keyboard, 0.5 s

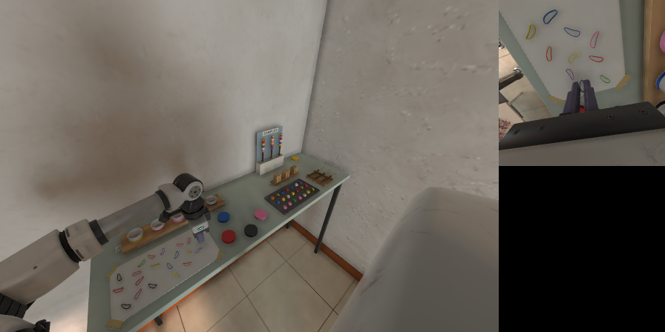R -173 514 376, 0 100 0, -54 0 84, 9. Base. Camera 551, 0 51 86, 100 0 0

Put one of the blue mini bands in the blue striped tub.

> a37 r15 w95 q5 x3
